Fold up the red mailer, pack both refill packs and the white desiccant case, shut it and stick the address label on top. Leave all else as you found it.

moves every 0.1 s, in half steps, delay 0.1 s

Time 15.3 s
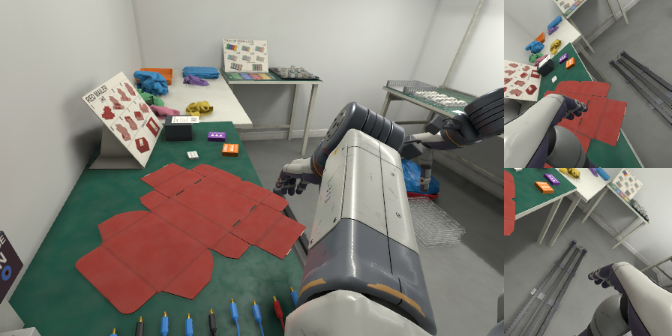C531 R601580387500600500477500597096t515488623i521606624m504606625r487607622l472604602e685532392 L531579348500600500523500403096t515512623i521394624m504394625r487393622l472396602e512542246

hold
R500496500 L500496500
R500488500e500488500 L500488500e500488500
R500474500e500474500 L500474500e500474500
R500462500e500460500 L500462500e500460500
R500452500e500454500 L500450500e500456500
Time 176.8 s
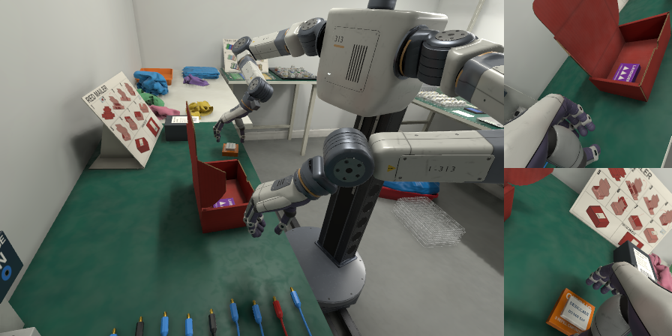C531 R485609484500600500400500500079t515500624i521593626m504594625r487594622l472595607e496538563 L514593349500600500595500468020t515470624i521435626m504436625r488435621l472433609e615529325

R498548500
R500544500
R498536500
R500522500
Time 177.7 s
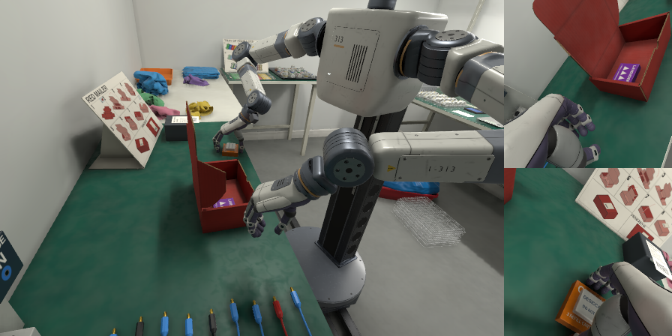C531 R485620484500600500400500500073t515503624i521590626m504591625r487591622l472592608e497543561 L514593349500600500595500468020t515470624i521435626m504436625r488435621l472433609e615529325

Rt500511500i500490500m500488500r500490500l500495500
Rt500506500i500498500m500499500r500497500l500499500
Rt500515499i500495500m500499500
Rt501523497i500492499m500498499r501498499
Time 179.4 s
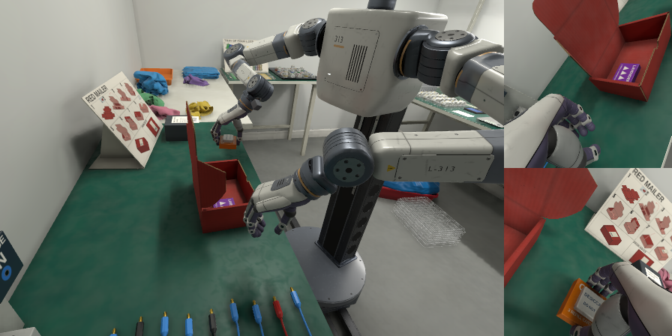C531 R484600460500600500400500492056t516512624i521583625m504583625r488583621l473581609e485545542 L514593349500600500595500468020t515470624i521435626m504436625r488435621l472433609e615529325

R502462358500486500500e459516358
R505482354500486500500e472518355
R505502354500484500500e486518362
R505514356500484500500e498518369
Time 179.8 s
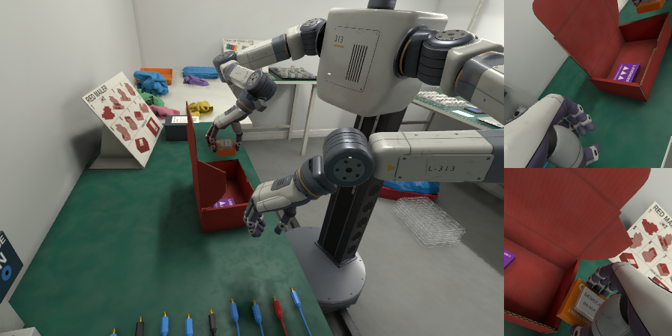C531 R485595432500600501402500482056t516512624i521583625m504583625r488583621l473581609e479548515 L514593349500600500595500468020t515470624i521435626m504436625r488435621l472433609e615529325

R500538377498486500500e508520396
R490570408498486500500e516526431
R482590445498488502500e517528466
R483590471
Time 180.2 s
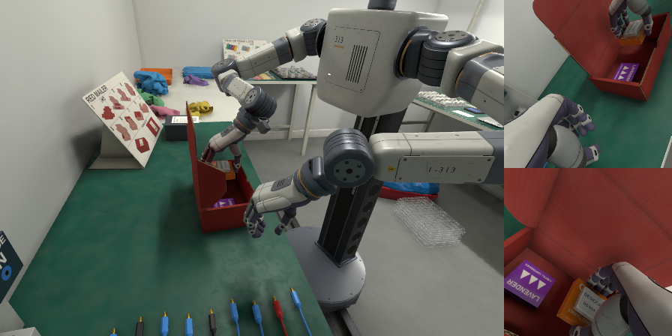C531 R484604414500600501403501474056t516512624i521583625m504583625r488583621l473581609e480551500 L514593349500600500595500468020t515470624i521435626m504436625r488435621l472433609e615529325

R489576488498496500500
R495560497
R498540500
R500522502
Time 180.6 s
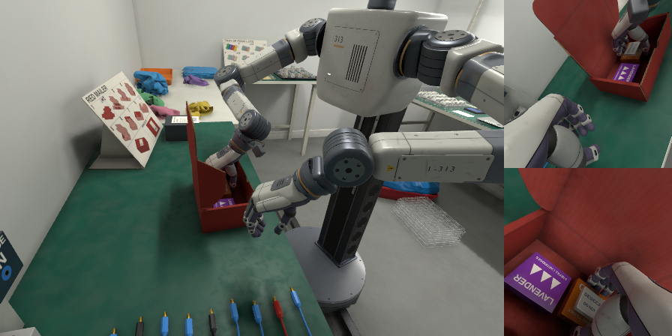C531 R482618411500600501404500471056t516512624i521583625m504583625r488583621l473581609e484558498 L514593349500600500595500468020t515470624i521435626m504436625r488435621l472433609e615529325

hold
hold
Rt500517498i499491500m500495500r500498500
Rt500506500i500497500m500498500r500499500
Rt500499500i500501500m500501500r500501500l500501500
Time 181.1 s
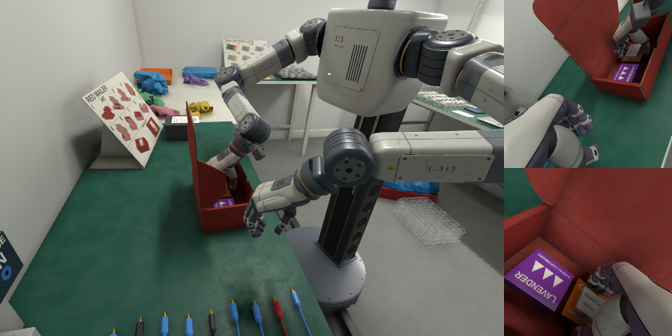C531 R482619411500600500404500471057t515512624i521583625m504583625r488583621l473581609e484558498 L514593349500600500595500468020t515470624i521435626m504436625r488435621l472433609e615529325

Rt500497500i500503500m500503500r500503500l500504500
Rt500495500i500505500m500505500r500505500l501503500
Rt499492500i500507500m500509500r500507500l500509499
Rt499491500i500504500m500509500r500505500
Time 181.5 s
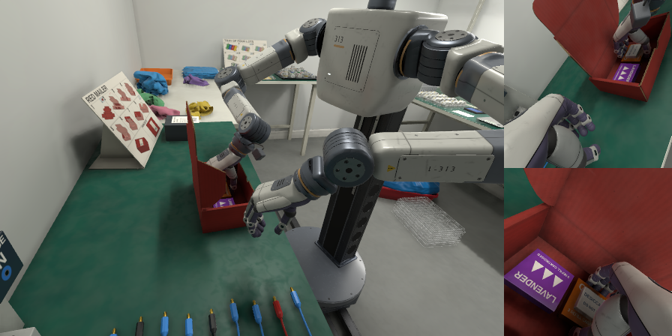C531 R482619411500600500404500471062t516509625i521586625m504586625r487586621l473585609e484558498 L514593349500600500595500468020t515470624i521435626m504436625r488435621l472433609e615529325

Rm500507500
Rt500498499m500505500
Rt500502500m500500501
Rt501509501i500495501m500497501l500501500
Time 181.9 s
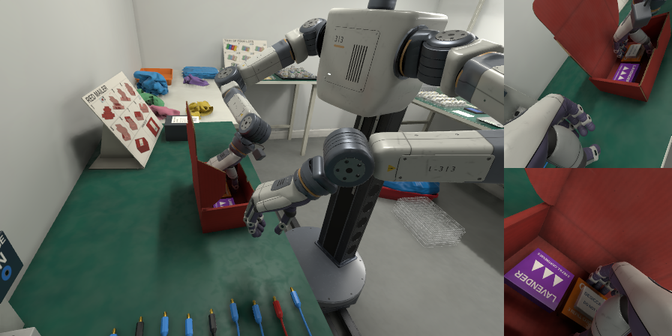C531 R482619411500600500404500471076t515501624i521591625m504593625r487591621l472592608e484558498 L514593349500600500595500468020t515470624i521435626m504436625r488435621l472433609e615529325

Rt501519500i500490500m500493500
Rt501520500i500489500m500492500
Rt501515499i500495500m500495500
R498490500t500507499i500494499m500495500r500488500l500489501 L499502515
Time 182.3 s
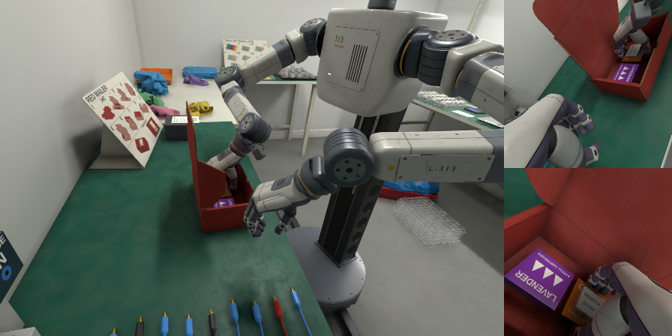C531 R482619411500600500404500471059t515512625i521584626m504586625r487591621l472592608e484558498 L514593349500600500595500468020t515470624i521435626m504436625r488435621l472433609e615529325

R498468500t500504500i499495500m500497500 L500508539
R501440504500496500500t500498500i499497500m500499500l500492500 L501514578
R505422513500490500500t500497500i500499500r500501500e477460517 L502520612500502500500
R511412530498482500500r500501500e472452541 L488518634500504500500
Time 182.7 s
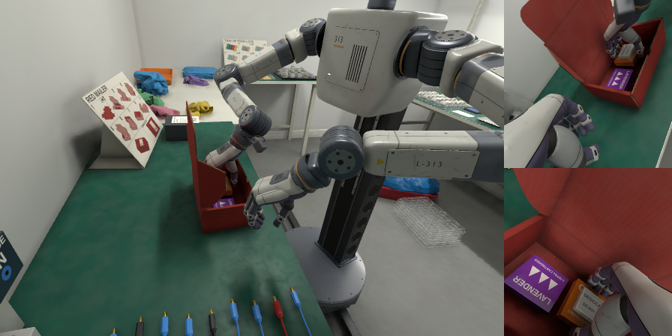C531 R482612412500600501405500470060t516509625i521583626m504584625r487582622l473581609e483556499 L514595359500600500595500468020t515470624i521435626m504436625r488435621l472433609e614530325

R513410550496474499500e474448567 L465516639500506500500
R506424576489472494500e482454614 L438514630500506500500
R492448606479478488500e499456666 L419518618500506500500
R481470627472484484500t500497500i500507500m500506500r500508500l500508500 L407526590500506500500
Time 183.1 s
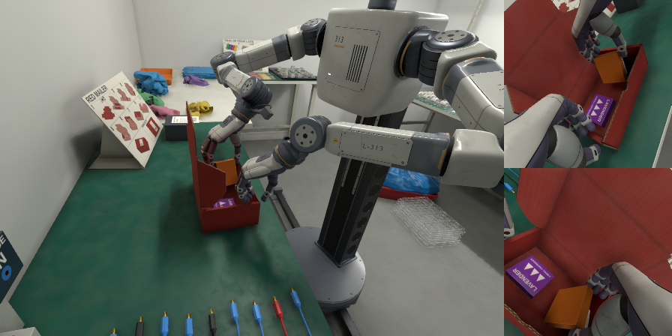C531 R484596422502600496411500455062t515507625i521583625m504585625r487583622l473581609e478547511 L507598384500600500594500465020t515470624i521435626m504436625r488435621l472433609e600537328

R475480637469488480500l500512499 L402540558500508500500
R456482624464494475500t500497500l500509499 L422556529e425528539
R423482605460504466500 L455566510e459526527
R390482567459516464500 L485568499
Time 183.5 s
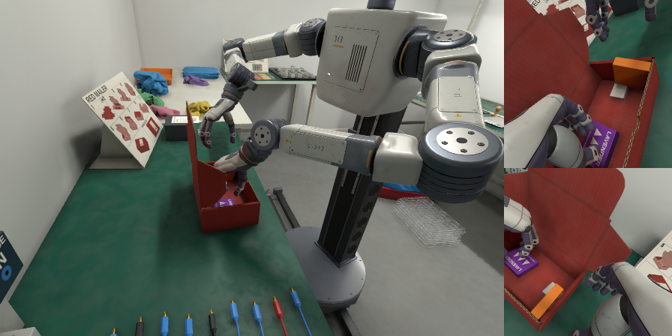C531 R476591448519594472414503450071t515504625i521590625m504590625r487591622l472593608e490534557 L490608395501600500592499461020t515470624i521435626m504436625r488435621l472433609e577545337

R374482523462528467500 L499566496
R401490479473528477500 L500552498500502502500
R451500445485520489500 L500530498
R508510441495510497500e476528458 L503530495
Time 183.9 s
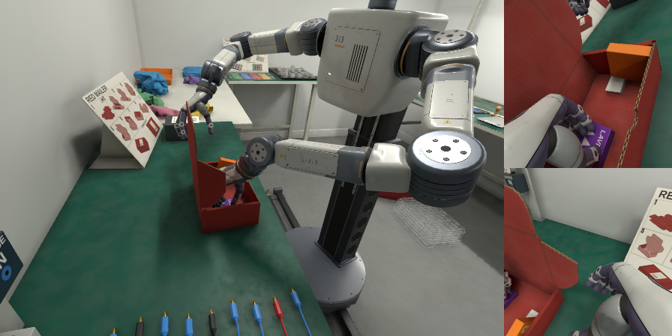C531 R459588448528583451408508462072t515504625i521590625m504590625r487591622l472593608e493532561 L489614395499600500592501460020t515471624i521437625m504436625r488435621l472433609e577549339

R545510455e489520476
R566508475e498512492 Lt501499500i501499500
R575504479
R570502466
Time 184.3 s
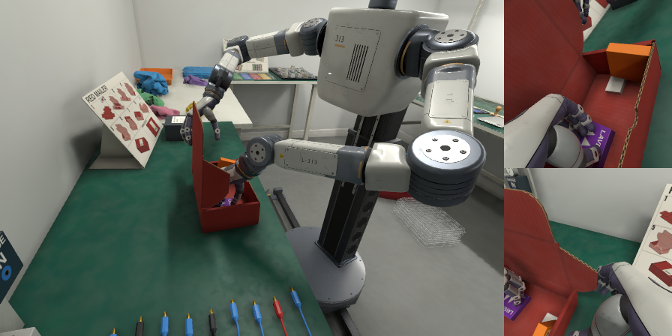C531 R470589441526582450407508465073t515504625i521593625m504591625r487591622l472593608e490537555 L489614395500600500592500460021t515472624i521436625m504436625r488435621l472433609e577549339

R559502444
R542502431i501495501 Lt501493499i500503500m500501500
R521502428 Lt501487497i499506499m500503499
R506500454i503495501 Lt502482495i499508498m500504499
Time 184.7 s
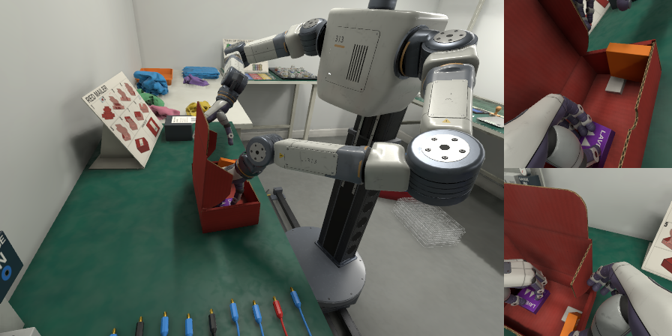C531 R479589430526582449407508465072t515504625i519590626m504591625r487591622l472592608e487543546 L489614395499600500592501460019t515471624i521437625m504437625r488435621l472433609e577549339

R499498496 Lt502484496
R500494539i502500500 Lt500496499i500503499m500501500
R506490566 Lt498514504i501493502m500495502
R509488568i501502500 Li501492502m500493502
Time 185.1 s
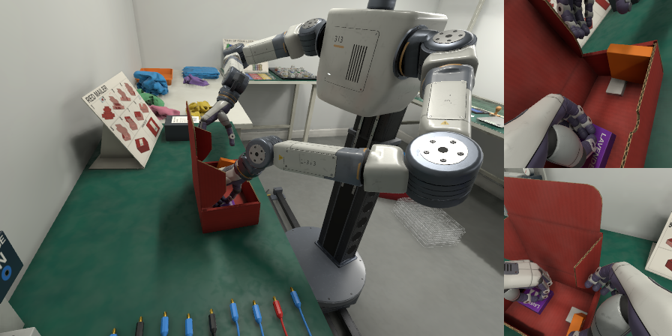C531 R479588433526582450407508465071t515504625i521588626m504591625r487591622l472592608e487542548 L488615396498600501592502460002t516458621i521441623m504440623r488435621l472433609e577549339

R506492554i501502499 Li501492503m500493502
R501496534i500502500 Lt499512503i500492503m499494502
Ri499501500 Lt499513504i500492503
Lt499513503m499496502
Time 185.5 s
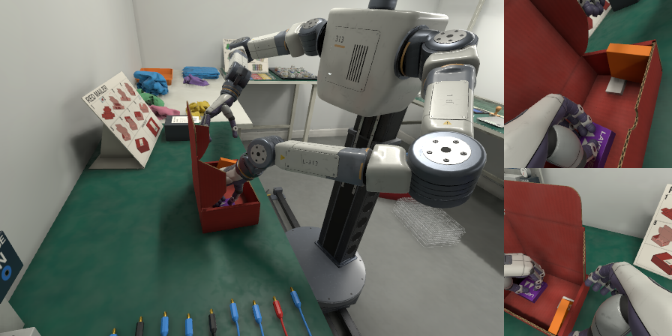C531 R481586443526582450407508465072t515504625i522590626m504591625r487591622l472592608e493537559 L489614396498600501592502460012t515464623i521439625m504435625r488435621l472433609e578549339

Lt499514503i500491502
Lt499516503i501490502m500497502
Lt499516503i501489502
Lt499517503
R495504497 Lt499517503i500491502
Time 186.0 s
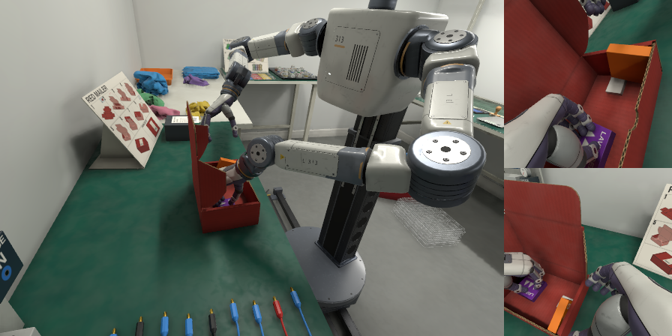C531 R481587443526582450407508464072t515504625i521590626m504591625r487591622l472592608e493537559 L488614396498600501592502460017t516467623i521435625m504435625r488435621l472433609e577549339

R493504495 Lt499517503
hold
Lt499516502i500495501m500498501
Lt499516502
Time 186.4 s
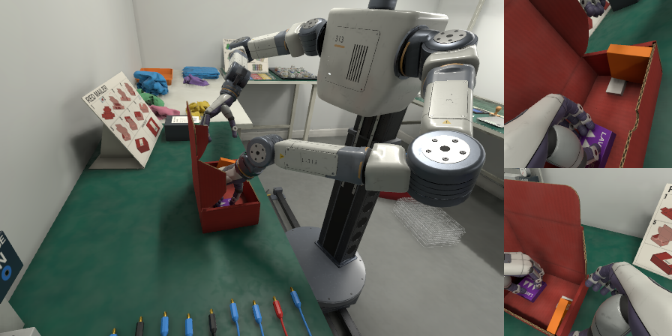C531 R480587443526582450407508464072t515504625i521589626m504591625r487591622l472592608e493537559 L488614396498600501592502460022t515470624i521432626m504434626r488435621l472433609e577549339

Li500497501m500499501
Ri500502499 Li500498501
Lm500500501
Ri500500499m500499500r500499500l500499500 Lt499513502i500499500m501500500
R512504499503494503500t500511500i500487500m500488500r500488500l500488501 Lt499512502i500499500
R539504502506482511500i500486501l500486501 Lt498511502i500500499
R553506499511466522500t500510500i500487501m500488500r500488500l500487500e497494495 Lm499500499
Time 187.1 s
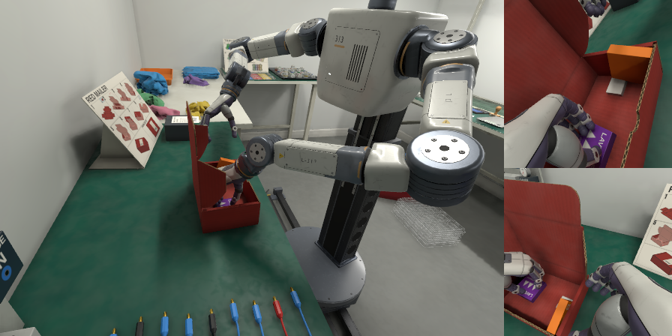C531 R481587443526583450407508464066t515506625i521586625m504587625r487587622l473588609e493537559 L488614396499600501592502460024t515473625i521433626m505435626r488435621l472433609e577549339

R547508490515452532500t500509500i500495500m500490500r500493500l500495500 Lt498511501i500502499m499501499
R529508481519442539500t500509500i500495500m500495500r500495500l500496500 Lt499511501i500502500
R515508476521438540500t500503500m500496500r500495500 Lt499511501i500502500
R507508476519438541500i500499500m500499500l500498500
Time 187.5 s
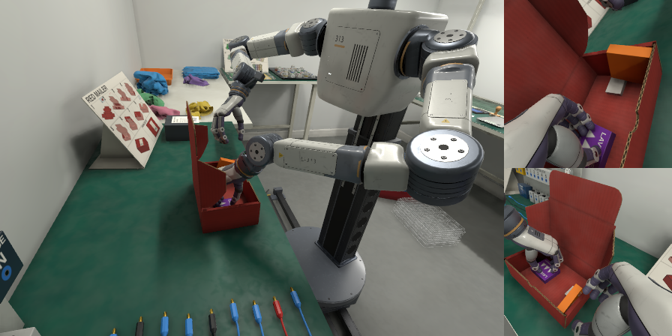C531 R490588442520593468424494435037t515521625i521572626m504573625r487574622l473575609e490536555 L488614396499600500592501460022t515472625i521434626m504435625r488435621l472433609e577549339

R505508474519438541500t500508498i500495499m500496499 Lt499510502i500501500
R505508476519438541500t500502500i500499500m500499500
R505506474519438541500t500507499i500496500m500498500e470480457 Lt499509502i500502500
R507508476519436541500t500498500i500502500m500501500e470474455 Li500501500
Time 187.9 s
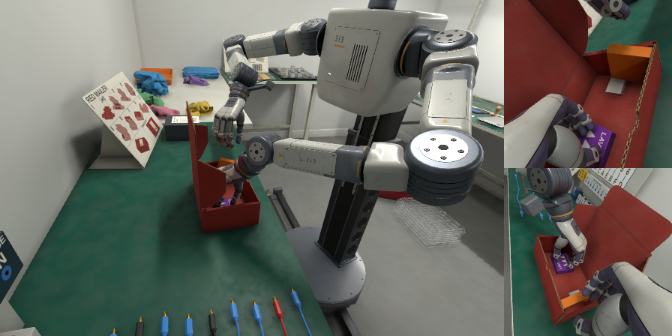C531 R491590439506599484455488412030t515525624i521569625m504570625r487571622l473574609e486535550 L488614396499600500592501460022t515472625i521435626m504435625r488435621l472433609e577549339

R505510476520436543500
R505510478520438543500m500501500 Lt498509501
R505510478519438541500
R493518477518448535500
